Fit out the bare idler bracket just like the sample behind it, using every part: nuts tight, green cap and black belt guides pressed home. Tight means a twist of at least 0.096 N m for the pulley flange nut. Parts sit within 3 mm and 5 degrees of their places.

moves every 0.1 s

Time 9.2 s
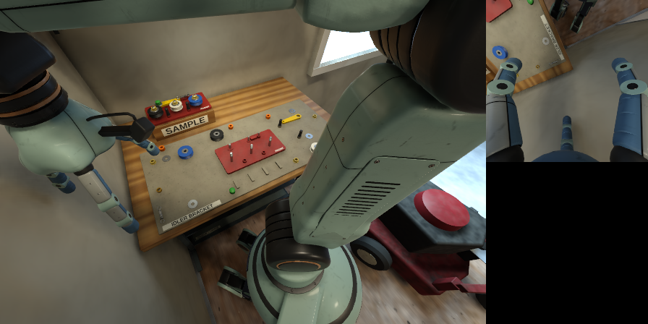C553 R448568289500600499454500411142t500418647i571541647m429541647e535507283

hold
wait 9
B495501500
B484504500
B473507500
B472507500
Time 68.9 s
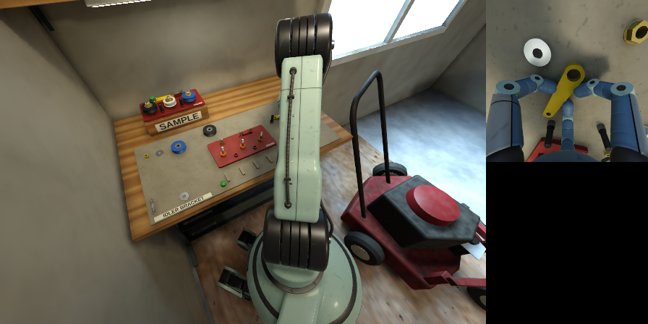C553 R552644422500600500540500408025t500475630i514511629m485511628e530540349

Rt500509498
Ri496493498m504494498
hold
hold
R500498499t500509496i498492497
R500492499
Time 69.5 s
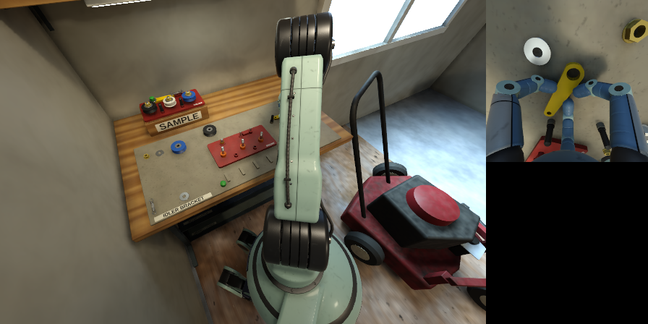C553 R552643422500600500540500408023t500475632i513511630m486510630e530540348

R500481500t500510495m503493497
R498471499500499500500
R489468493500492500500
R479470486500483500500t500509495i499491497m502493497
R470480482500472500500
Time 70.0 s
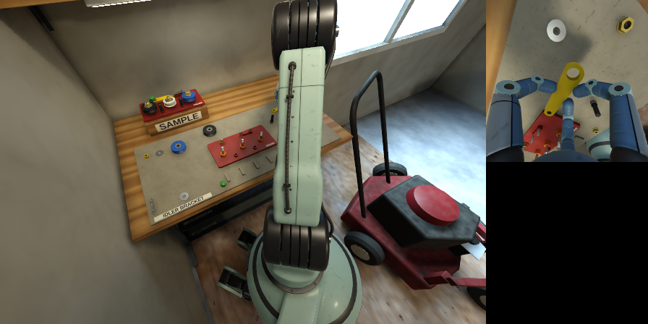C553 R545628418500600501556501417023t500475632i513511630m486510630e526532342

R466490480499463500500
R469496481499460500500
R472499483500459500500i500491497m501493497
R473500484500459500500
R475500485499459500500m500493498
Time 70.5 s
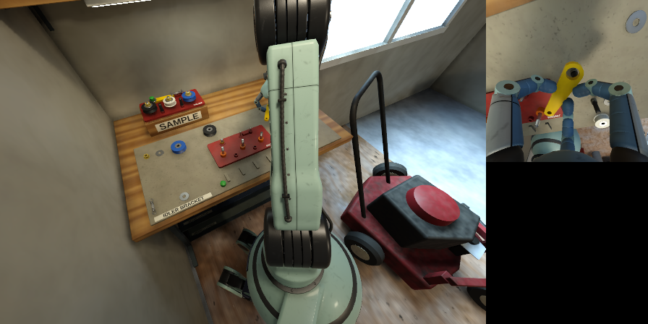C553 R529627409500600501598500478023t500475632i514510630m486510630e518525333

R476500485499458500500
R477500486499459500500
R477499486499459501500
R476499486500458501500t500510494i501491498m499492498
R477500486500459500500
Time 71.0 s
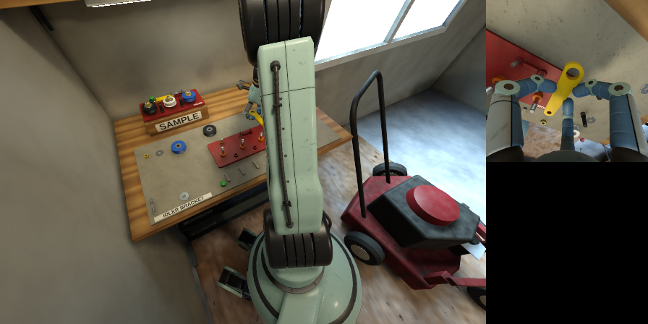C553 R516627401500600501585500553023t500475632i514510630m486510630e512521326

R477500485500458500500
R477500485499459500500
R476499486499459500500
R475500485499459500500
R473500484500459500500
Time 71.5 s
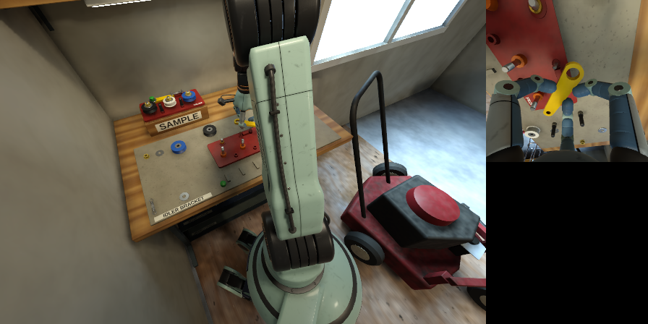C553 R503627393501600500522500598023t500474632i513510630m486509630e508519320

R471500482500459500500
R469501481499460500500
R468504480499465500500
R470507482499473501500
R482507489499486501500
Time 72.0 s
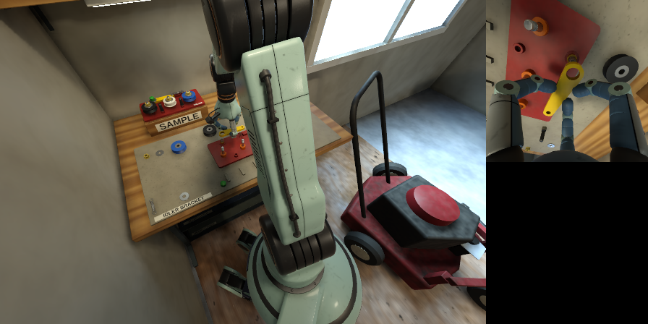C553 R487629383500600500462500592023t500474632i513510630m486509630e503517314

R494506496500495500500
hold
R500501500
hold
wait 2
R500501500
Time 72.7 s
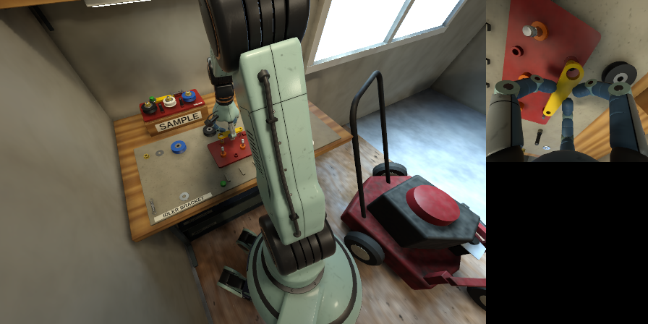C553 R486631383500600500460500592023t500474632i513510630m486509630e502517314

R500503500500499501500
R500505501500498501500
R500505501
R500504500
R500503500
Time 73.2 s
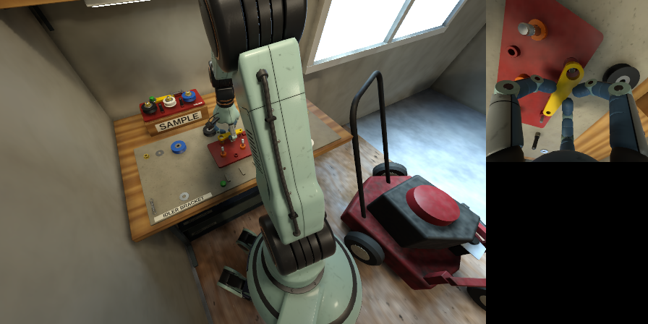C553 R486633383500600500458500591023t500474632i513510630m486509630e502518315

R500503500
R500504500
R500505500t500511493i502492498m499493498
R500505500
R500505500
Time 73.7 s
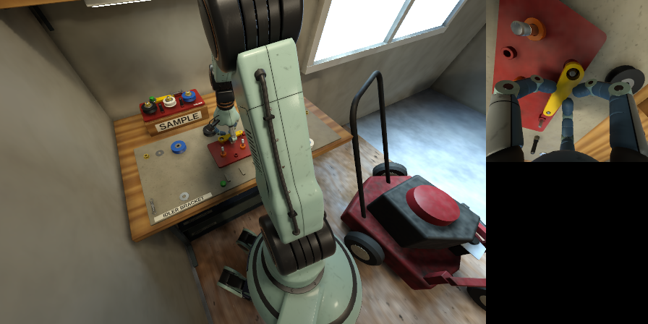C553 R486636383500600500458500591023t500475632i514510630m486509630e502519317

R500504500
hold
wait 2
R500501500
R500503500500499500500
R500503500
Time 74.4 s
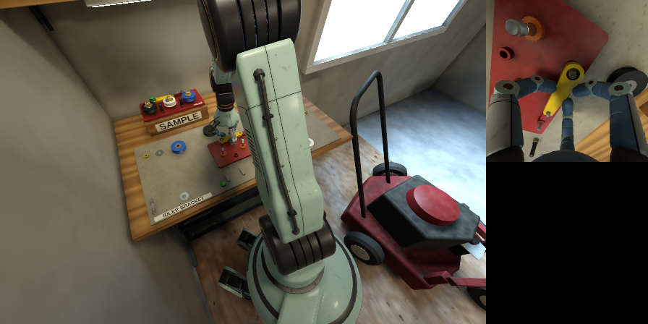C553 R486637383500600500458500591024t500475632i514510630m486509630e501519318

R500502500
R500503500
R500504500
R500506500
R500500500
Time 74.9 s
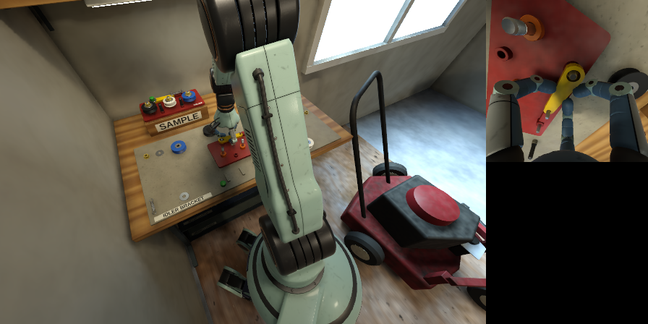C553 R486638383499600500457499590024t500475630i514510629m486510630e501520319

hold
R500499500
hold
hold
hold
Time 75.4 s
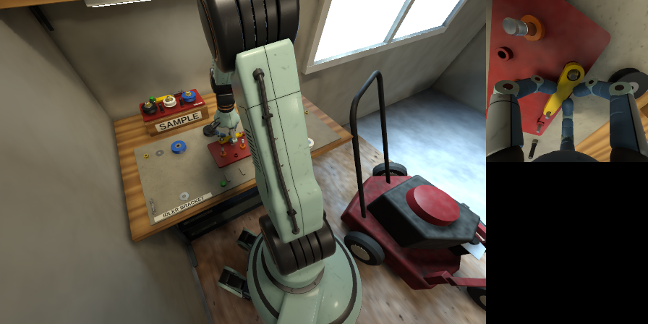C553 R486638383500600500458500591023t500475630i514510630m486509630e501520318

Rt500507497i499496499m500497499
R500499500t500502499i500498500m500499500
Rt500499500i501501500m499501500
R500498500t500496500i503501500m497502500
R499495499t500495500i507503500m494503500
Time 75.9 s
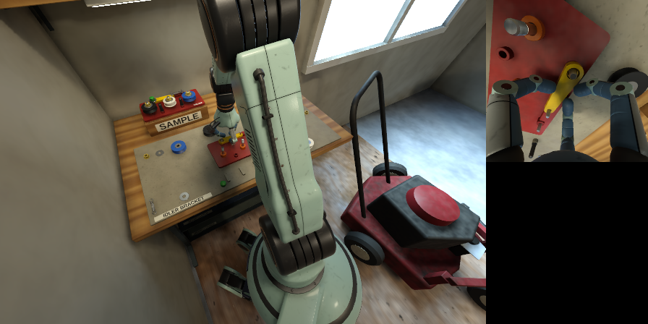C553 R486638383500600500458499591027t500473630i516511630m484511630e501519318

R498492498500497500500t500495501i508503501m491504501
R494488494500484499500t500499502i507503502m493503502
R490485491500470499500i505502502m494502502
R487487488499465500500t500501501i504501501
R487492488499468500500
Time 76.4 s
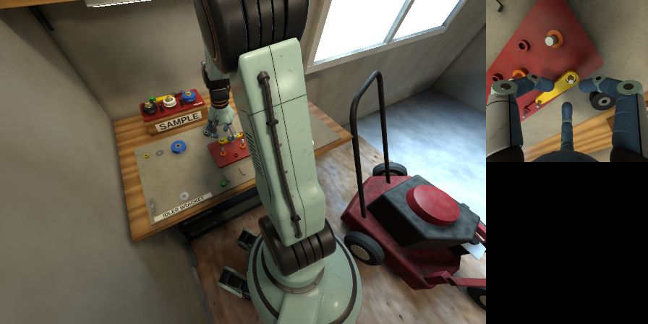C553 R482631379500600500424500565041t500470632i525514632m476514632e501517313

R492499493500479500500
R497504497
hold
R500501500500500500500
hold
hold
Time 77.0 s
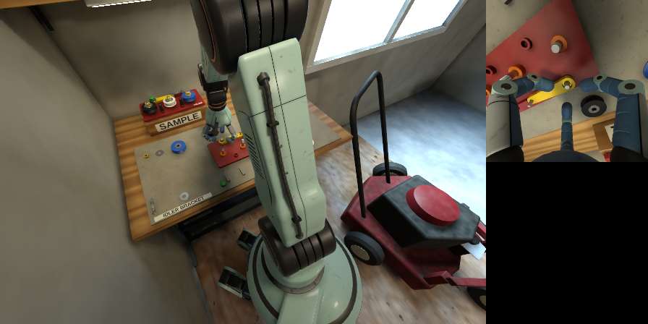C553 R480632378500600500416500555042t500470632i526514632m475514632e501517312

hold
R500505500
R500510500
R499512501
R500511501t500504500i496498500m503499500
R500507500t500504499i497499499m503499499
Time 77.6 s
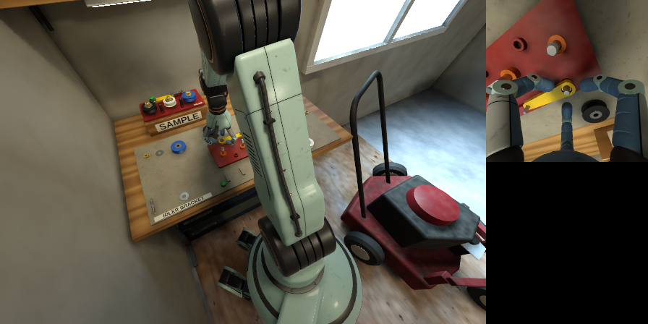C553 R480636378500600500416500555042t500470632i526514632m475514632e500518314

R500504500t500503500i497499500m502499500
Rt500502499i498499499m502499499
Rt500499501i501500501m499500501
Rt500501499i498498499m502498499
Rt500503501i497498501m503498501
Rt500501500i499500500m501500500
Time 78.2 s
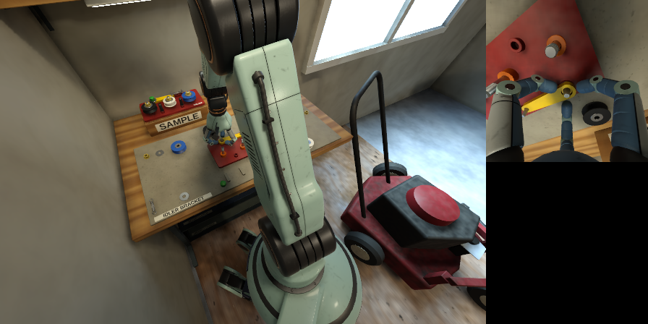C553 R480638378500600500416500555032t500476632i521512632m479512632e500518315

Rt500502500i497499499m503498499
Rt500504500i496498500m504498500
hold
Rt500501500i497498501m501500501
hold
Rt500502498i498499498m503497497
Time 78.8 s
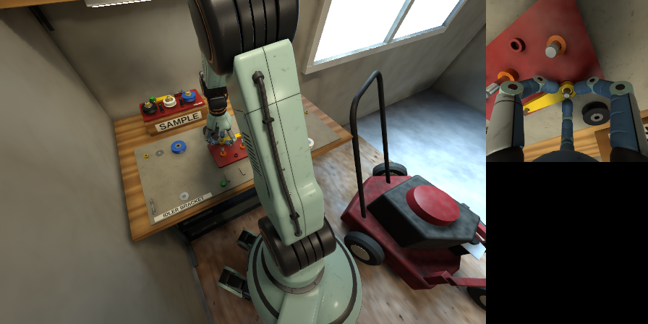C553 R480637378500600500416500555027t500478633i517510633m481512633e500518315

Rt500504498i495497497m506496496
Ri496498497
hold
hold
Rm505495497
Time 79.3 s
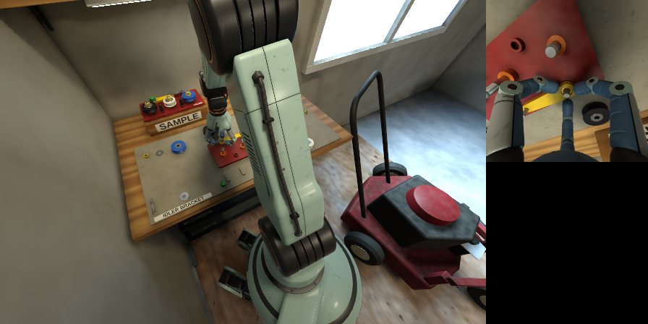C553 R480638378500600500416500555026t500478633i516510632m482512632e500518315

hold
R501501500
hold
Rt500505497
R500500501i496497497m505494496
R499500501
hold
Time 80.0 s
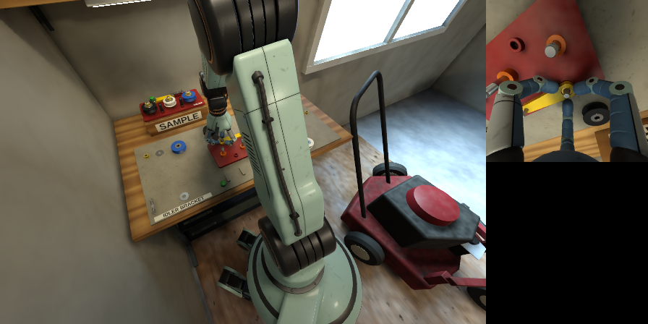C553 R480638378500600500416500555026t500477633i517509632m482512632e500518315

R499500500m505493496
R499500499t500504497i497499498m503494497
Rt500504498
R500500499
Rt500505498
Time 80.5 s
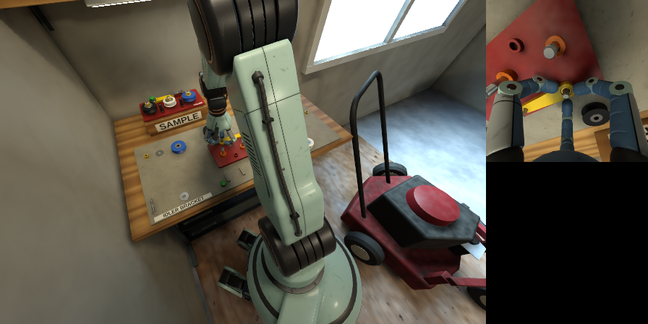C553 R480638378500600500416500555026t500477633i516509631m482511632e499518315

R501500499
R501500499t500505497i498498499m504494497
R501500499
R501500500
Rt500505497m505493496
R501500501t500506497i497498499m506493496
Ri497497498m506492495
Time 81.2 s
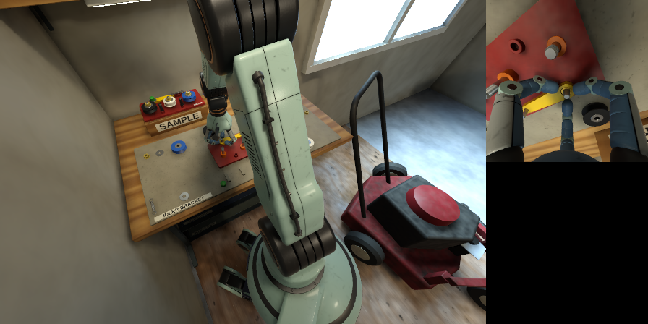C553 R480638378500600500416500555026t500477633i516509631m482511632e500518315

R501500501
Rt500506496
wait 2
Rt500504498i498499499m504494497
R501499501t500501499i499500499m501498499
Rt500499500i501501500m499501500
R501498501t500496500i503502500m497502500
R501495500t500494500i506503500m495503500
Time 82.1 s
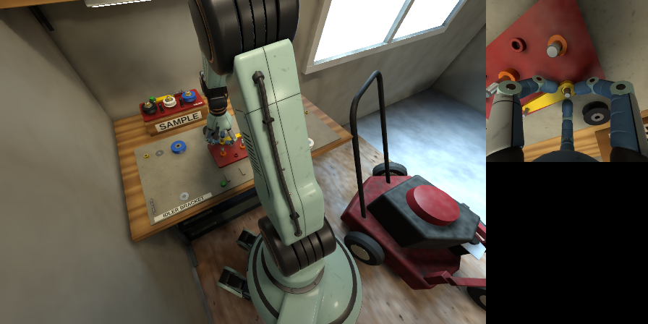C553 R480637378500600500416500555030t500475633i518510631m480512632e500518314

R500491500i507504500m495502500
R500481500t500498500i505503501
R499473498t500500501i500500501m500499500
R492471489499498500500t500498500i495498499m504497498
R483475478499495500500t500505499i497498500m503498500
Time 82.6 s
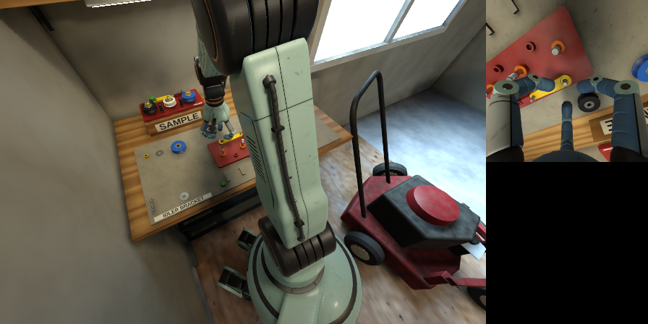C553 R479627376500600500416500554037t500471633i522512632m478513632e502515308

R474487468500490500500i499500499m502499499
R468498461500486500500t500507498i498499499m503498499
R465505457500482500500t500499500i499500500m501500500
R465508456499479500500t500500499i497498499m503498499
R467508458499477501500t500499501i500500501m500500501
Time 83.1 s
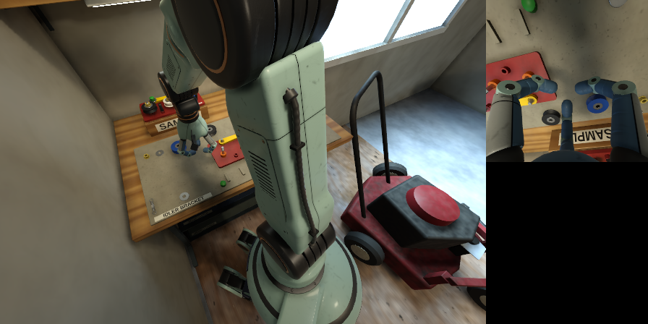C553 R461626353501600500403501524029t500476632i518511631m481511631e502512297

R466508457499476501500t500503499i498498499m503498499
R466508457500476501500t500501501i502501501m498501501
R465509456500476500500i502501501
R466509457499476500500
R466509457499477501500
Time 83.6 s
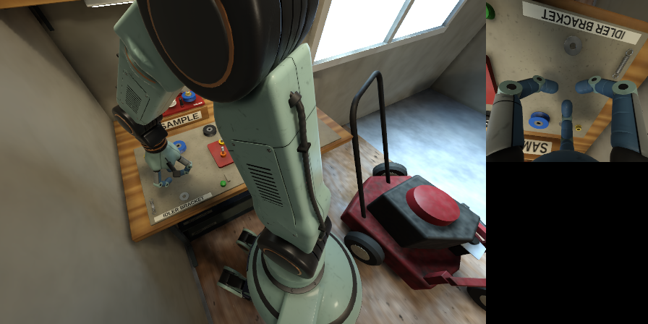C553 R442630330501600501402501480030t500477632i520511632m480511632e498512293

R466509457499480501500m500500501
R466510458499483500500
R470512463499486500500
R476513470499490501500
R486511483
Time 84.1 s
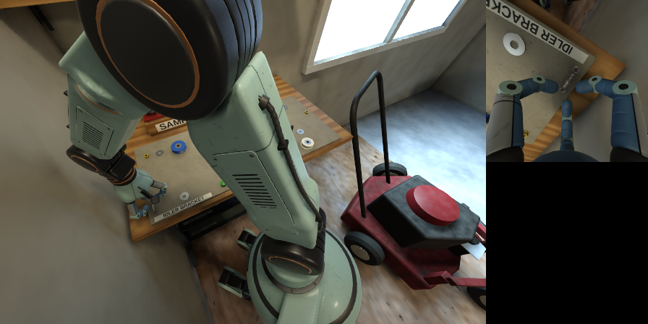C553 R427636311500600500411500455030t500477633i520511632m480511633e489515292

R495507494
R499504499
hold
hold
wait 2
R501505500
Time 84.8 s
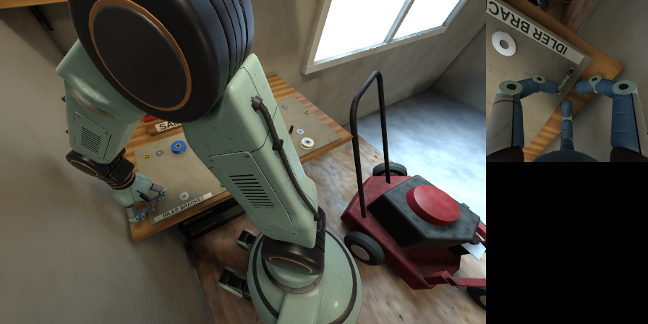C553 R426637311500600500410500455030t500477633i520511632m480511633e487516292

R502510500
R501512500
R500510500t500504500i496498500m503498500
R500509500t500502499i497499499m503498498
R500507500t500503500i497498500m503498500
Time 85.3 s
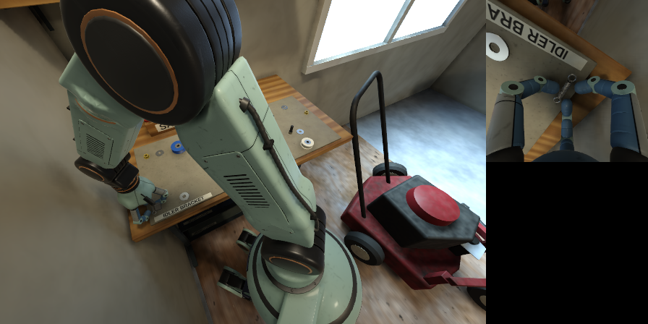C553 R427642310500600500410500455027t500479633i519511632m481511633e484517293

R500504500t500501499i498499499m503499498
Rt500503499i496498498m504498498
Rt500504498i494497497m506496497
hold
Rt500503499i496497498m504497498
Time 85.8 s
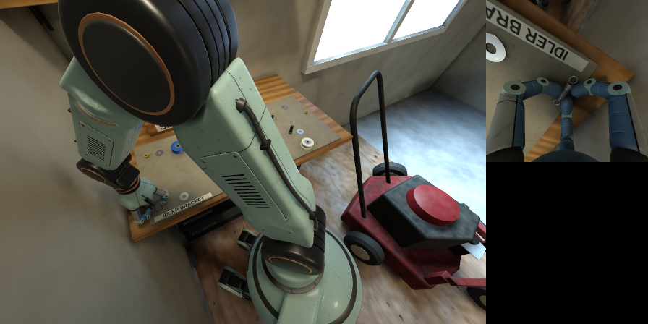C553 R427644311500600500410500455014t500483630i512508629m488507629e484518293

Rt500503500i497498499m503498499
Rt500503500m503499499
Rt500503500m503498499
Rt500504499i498498499
R500500500
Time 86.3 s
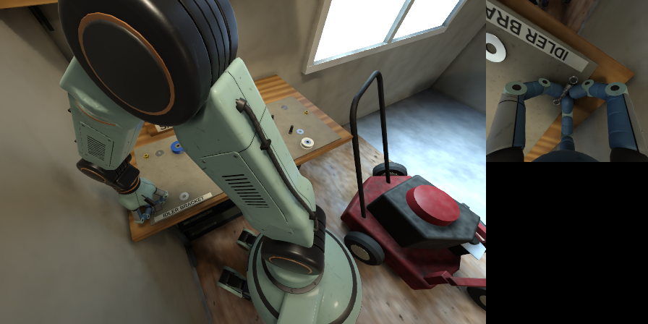C553 R427644311500600500410500455010t500485630i510507629m491506629e484518293

R500496500i498497499m502497499
R501491501t500504499i498497499
R505484506m502496499
R511479512500502500500i498497499m503497499
R521478522500506500500
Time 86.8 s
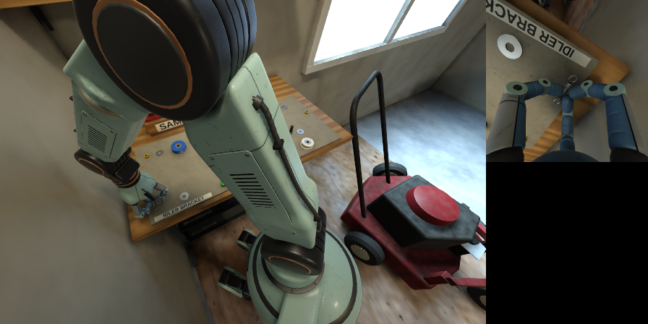C553 R429637313500600500410500456008t500485631i509506629m492506630e489515292

R529482531500511500500
R534487536500515499500
R537491539500518499500
R537493540500520499500
R537493541501523499500
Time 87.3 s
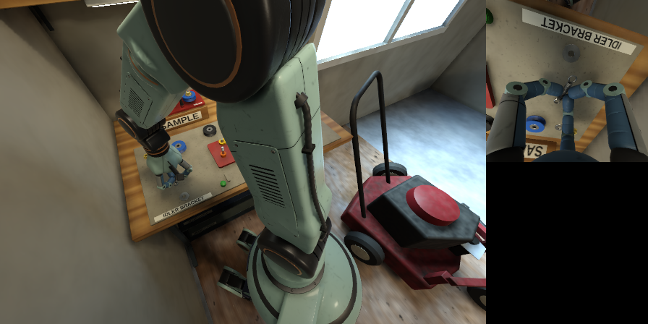C553 R447630332500600499401499484007t500485631i508506629m493506630e500511293

R537493540501525499500
R537493539501526500500
R537493540501527499500
R537493541500528499500
R536494540500527499500
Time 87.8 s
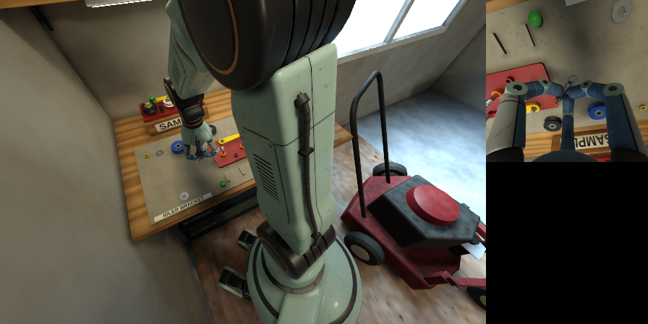C553 R465627351499600499404500528007t500485631i508506629m493506630e504511295

R536494539501527499500
R537493540501527499500
R536493539501525499500
R537494540501523499500
R538495540500522499500
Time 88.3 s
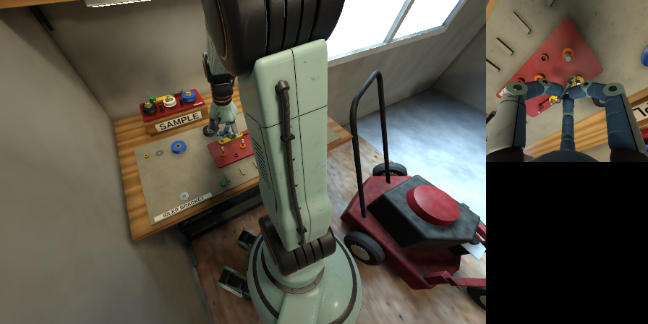C553 R487623374500600500431500572007t500485631i508506629m493506630e505513304

R537499540500520500500
R535506538501517500500
R525516527501512499500
R514523515501508499500
R505519507
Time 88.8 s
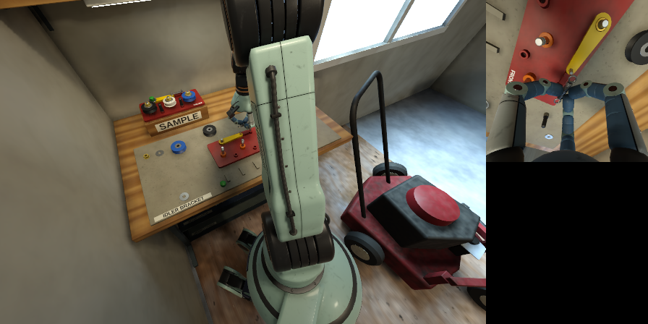C553 R503628390500600500454500589007t500485631i508506629m493506630e507518318

R501511502
R500504500500500500500
hold
hold
hold
hold
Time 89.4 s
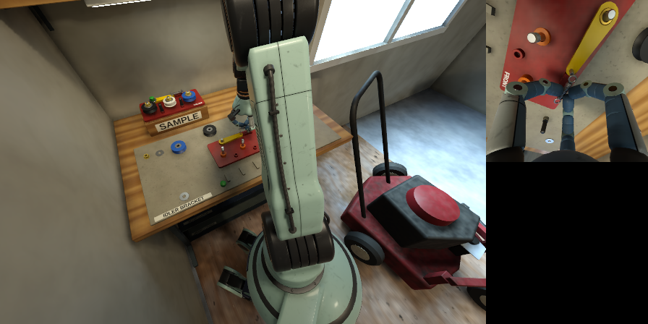C553 R504631391500600500455500589007t500485631i508506629m493506630e507519320

R500502500500501500500
R501504501500502500500
R501505501
R501504501500501500500
R500504500
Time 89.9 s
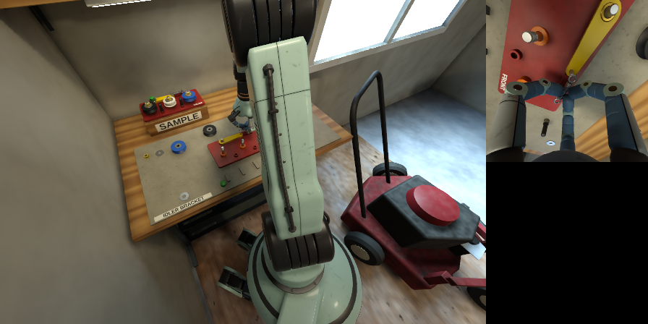C553 R504633392500600500457500590007t500485631i508506629m493506630e507519321

R500504500
R500504500
R500504500
R500505500
R500506500
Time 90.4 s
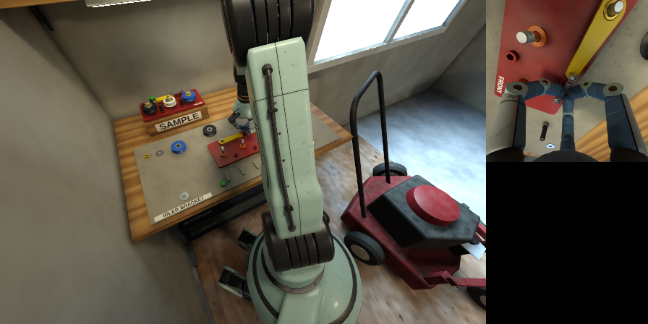C553 R504635391500600500457500590007t500485631i508506629m493506630e507520322

R500506500
R500506500
R500505500
R500504500
R500500500
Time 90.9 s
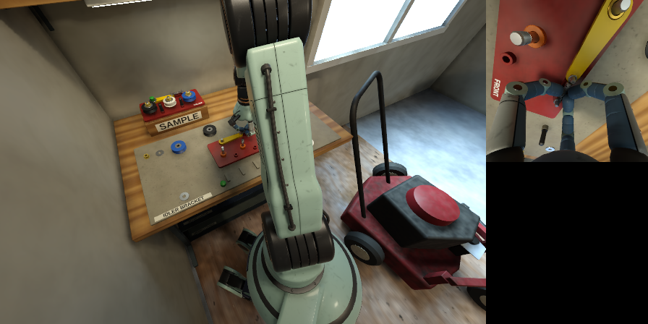C553 R504637391500600500457500590007t500485631i508506629m493506629e507521324

hold
hold
hold
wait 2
Rt500505498
R500499501t500502499i501499500m498499500
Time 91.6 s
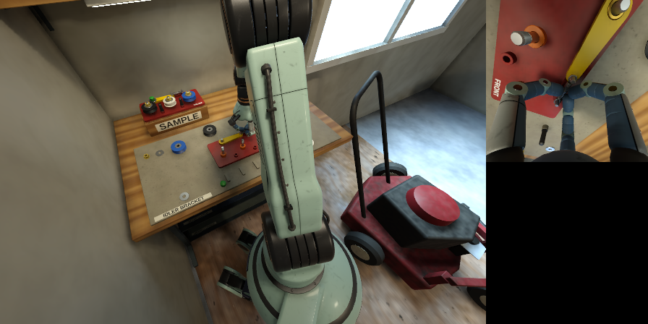C553 R504637391500600500457500590007t500485632i508506629m493506630e507521323

Rt500498500i505502502m493502502
R500499500t500496501i508503503m491503503
R500496500t500496501i507504503m491504503
R500492500i505502502m495502502
R503483500i502501501
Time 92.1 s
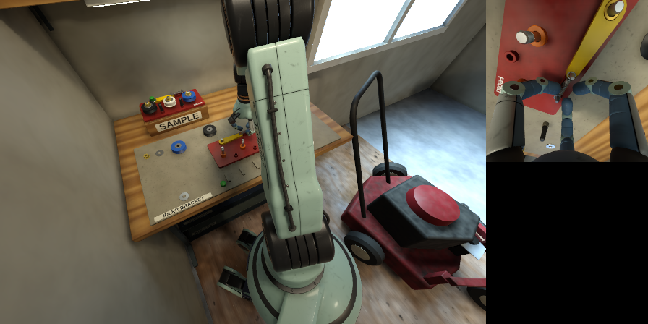C553 R504634391500600500457500590022t500481633i516509632m484509633e507520322

R508476501500499500500t500495500i505503500m495503500
R523477502500494500500t500490501i509505500m491505500
R538482503500488499500t500491500
R548491505500481499500
R551499505500476500500
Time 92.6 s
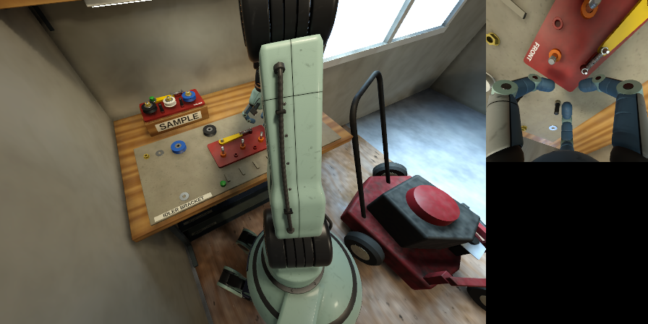C553 R521625393500600500438500579041t500471633i525514633m475514633e512517319

R553502505500472500500
R554503505500468499500
R554504505500467499500
R553505505500468499500
R551510504500470499500
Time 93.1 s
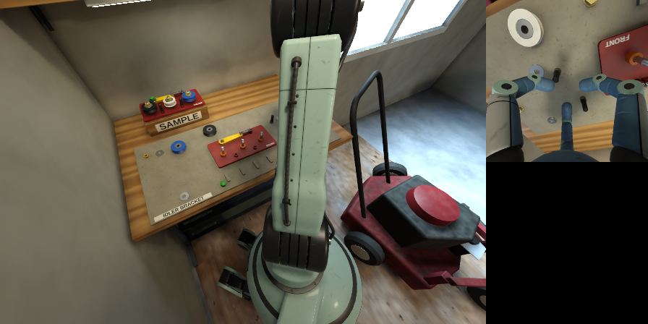C553 R550628395499600500405499532042t500471633i525514633m475514633e523519325

R548516504500473499500
R536524503500480499500
R521528502500488499500
R508521501500494499500
R502510500
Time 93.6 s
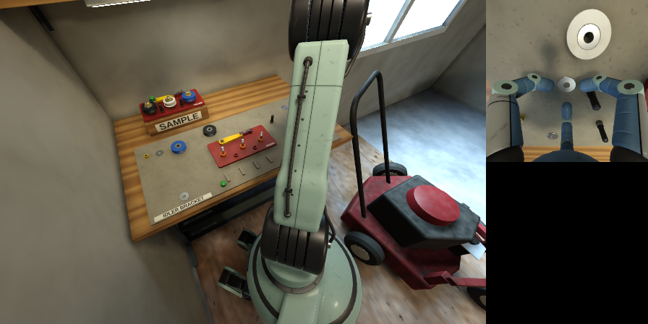C553 R564639396500600500400500506042t500471633i525514633m475514633e532525333

R500503500
hold
hold
R499500500
hold
R500500500
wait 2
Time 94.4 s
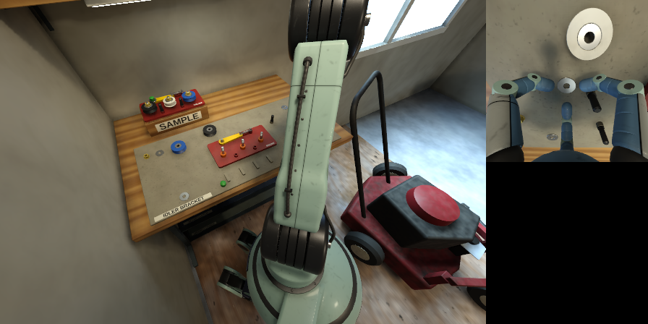C553 R564639396500600500400500506042t500471633i525514633m475514633e532525333

R500503500
R500507500
R500508500
R500508500t500504500i497498500m503498500
R500507500t500504499i497498499m503498499
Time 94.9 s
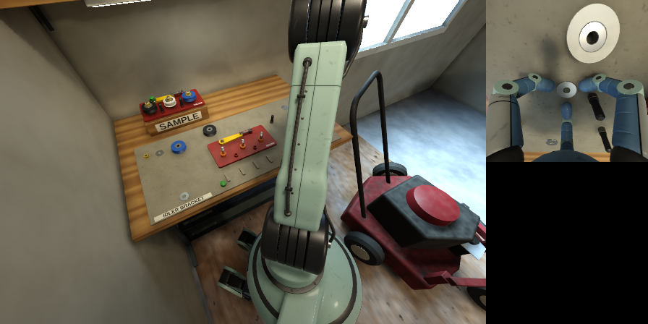C553 R564643396500600500400500506039t500473633i524514633m476514633e532526335

R500506500t500504500i497499500m503498500
Rt500502499i498499499m503499499
Rt500503499i496498498m505498498
Rt500505498i493496497m506497497
R500502500m505497498
